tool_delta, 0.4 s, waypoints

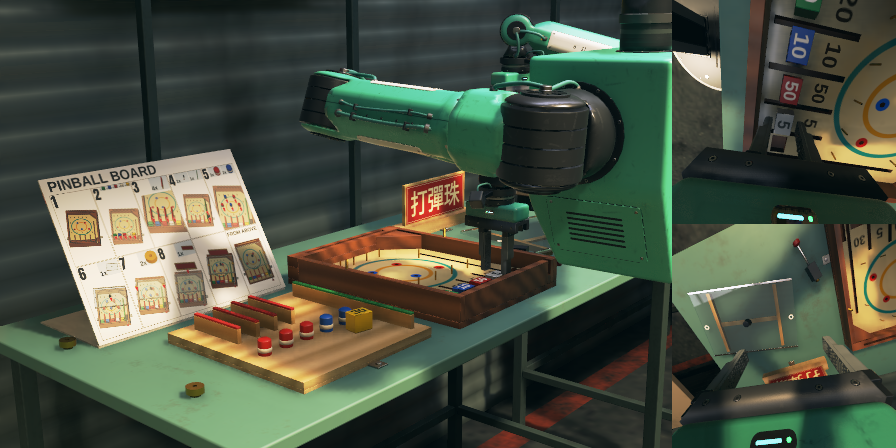R 384 270 1991, 0 100 0, -80 0 -60, 110. L 288 482 1647, 0 100 0, -73 0 68, 34. Base. Camera 519, -1 23 97, 100 2 0

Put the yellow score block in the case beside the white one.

R479462499501499513500 L578510470500500505497
